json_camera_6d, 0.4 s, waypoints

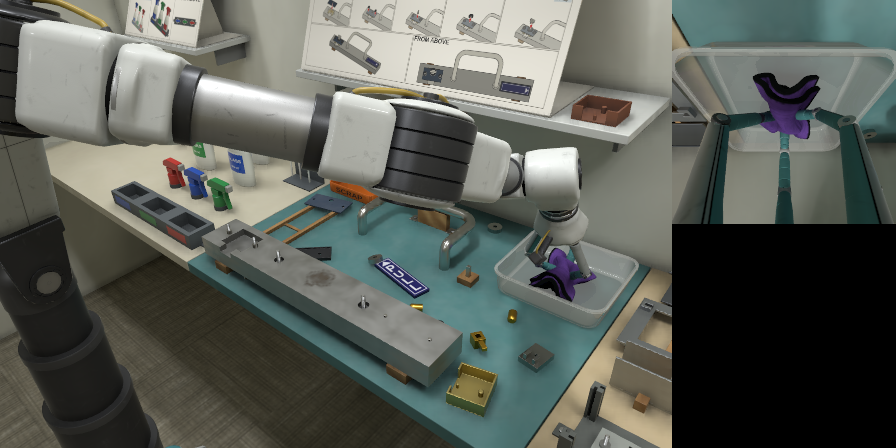R 440 86 1010, 39 55 74, -34 -66 67, 19, tips 0 -15 198, 17 15 199, -8 6 198. Base. Camera 672, -8 -85 -52
{"arm": {"position": [0.440, 0.086, 1.010], "rotation": [-0.856, 0.513, 0.067, -0.344, -0.661, 0.667], "gripper": 0.019, "thumb": [0.000, -0.015, 0.198], "index": [0.017, 0.015, 0.199], "middle": [-0.008, 0.006, 0.198]}, "base": [0.000, 0.000, 0.000]}

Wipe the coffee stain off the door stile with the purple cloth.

{"arm": {"position": [0.411, 0.037, 0.963], "rotation": [-0.858, 0.509, 0.063, -0.340, -0.657, 0.673], "gripper": 0.040, "thumb": [0.000, 0.018, 0.183], "index": [-0.024, -0.014, 0.177], "middle": [0.029, -0.016, 0.176]}, "base": [0.000, 0.000, 0.000]}
